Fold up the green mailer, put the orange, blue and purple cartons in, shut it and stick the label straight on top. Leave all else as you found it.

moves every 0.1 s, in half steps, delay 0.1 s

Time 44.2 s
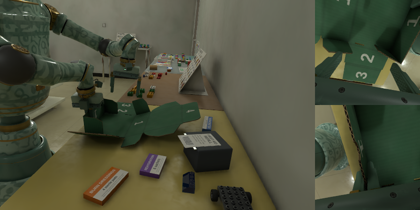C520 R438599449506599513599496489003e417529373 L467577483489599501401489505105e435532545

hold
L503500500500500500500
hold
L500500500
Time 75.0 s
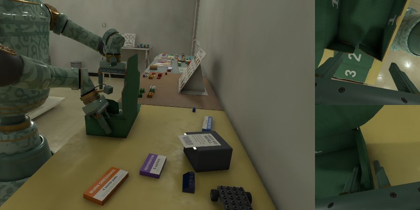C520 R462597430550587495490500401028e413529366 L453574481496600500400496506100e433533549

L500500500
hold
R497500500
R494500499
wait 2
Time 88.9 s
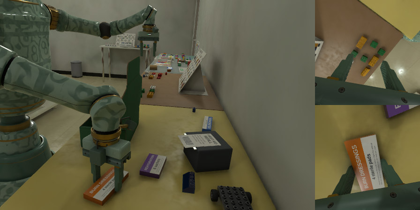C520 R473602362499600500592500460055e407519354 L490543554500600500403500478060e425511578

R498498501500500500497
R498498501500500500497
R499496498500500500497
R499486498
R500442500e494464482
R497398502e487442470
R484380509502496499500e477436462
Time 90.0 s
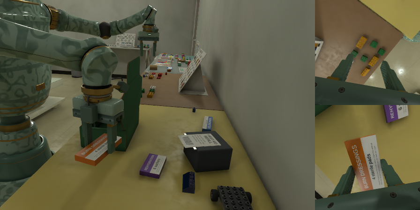C520 R466576366500600499594500467055e399504344 L489543554500600500403500478060e425511578

R457500612501482502500
R486502625501488502500
R500502630501490502500
R508500627500492500500
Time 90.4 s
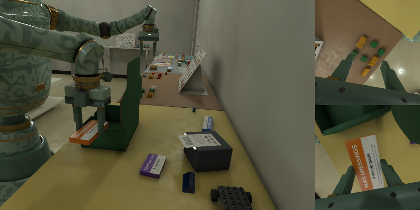C520 R457575388500600499598500480055e401504345 L489543554500600500403500478060e425511578

R511498624500494500500e570494570
R512498626502494499500
R514500625502494499500
R513500618502494499500
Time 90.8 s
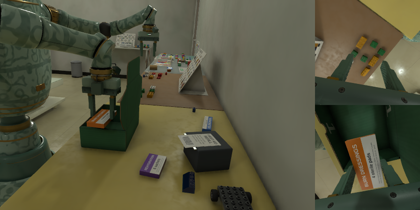C520 R459575415500600499599500485055e416504360 L489543554500600500403500478060e425511578

R511498602500496500500
R506498561
R501498522502498499500
hold
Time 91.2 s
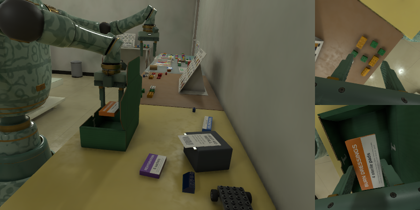C520 R462575435499600499599500488055e425504375 L490543555500600500403500478060e425511578

hold
hold
hold
R499542498
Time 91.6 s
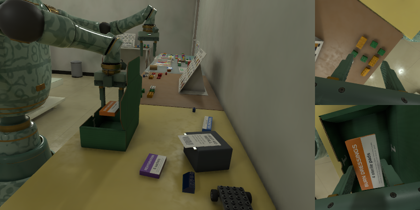C520 R462575435500600500599500489055e425504375 L490543554500600500403500478060e425511578

R500586497
R502606499
R502598499
R500574500
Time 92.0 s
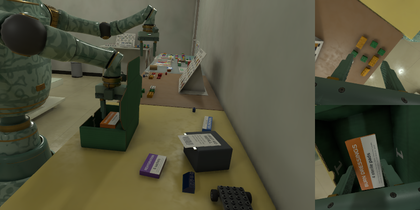C520 R462590435499600500599500489055e424514377 L490543554500600500403500478060e425511578

R498546501
R499520498
R499508498
hold
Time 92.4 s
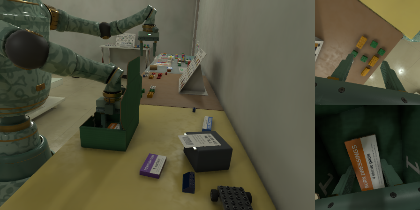C520 R462600435500600500599500489055e423521379 L489543555500600500403500478060e425511578

hold
R500500500
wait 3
R499500498500500500525
hold
R499502498
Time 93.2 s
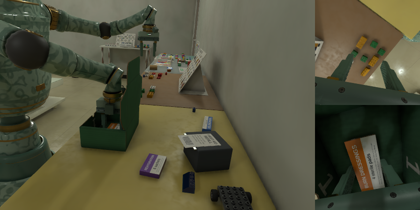C520 R463601435500600500599500489066e424521379 L489543554500600500403500478060e425511578

hold
R497496500
R498458501
R500410500
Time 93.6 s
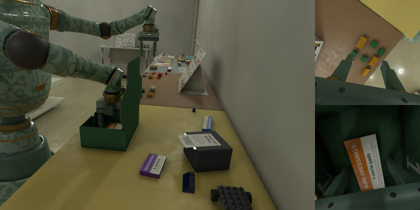C520 R462601435500600500599500489080e423521379 L490543554500600500403500478060e425511578

R500378497
R495370494500502500500
R482378473501508502500
R467388452501514502500
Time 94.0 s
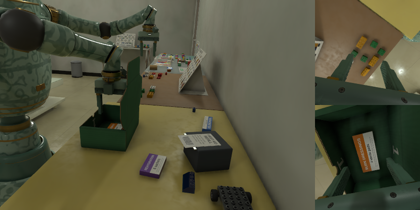C520 R462579435501600500599499488080e424507374 L489543555500600500403500478060e425511578

R459394438504518502500
R455396434504520502500
R455396434504520502500
R458404437501518502500
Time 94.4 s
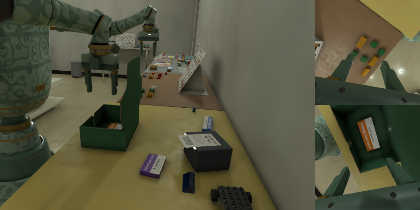C520 R454556423501600502597500476080e416493360 L490543554500600500403500478060e425511578

R470434457501512502500
R486472481
R498494497500502503500
hold
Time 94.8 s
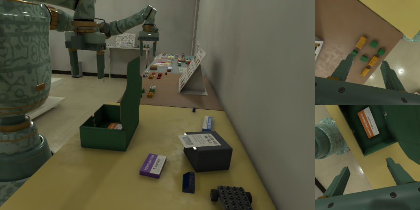C520 R448542414501600504595500468080e407485352 L489543554500600500403500478060e425511578

hold
R497500500
B501499497
B505498490
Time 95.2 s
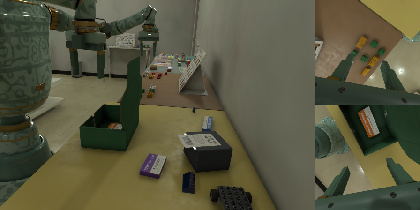C520 R448542414500600503595501468080e407484352 L489543554500600500403500478060e425511578

B509497482
B513496474
B516494467
B519493461
